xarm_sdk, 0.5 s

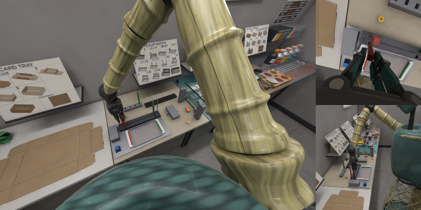R 574 153 179, -1 -1 -100, 23 -97 1, 20. Base. Head -11 48. Camera 128 -15 761, 65 -13 -75, -19 -98 0
arm.set_servo_cartesian([573.8, 153.1, 179.3, 179.7, 0.6, 13.3])
arm.set_gripper_position(150)
base.move(0.0, 0.0, 0.0)
head.move(-11.0, 48.2)

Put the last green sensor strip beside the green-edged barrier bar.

arm.set_servo_cartesian([635.7, 118.3, 222.7, 179.7, 0.5, 13.3])
arm.set_gripper_position(212)
base.move(-0.1, 0.0, 0.0)
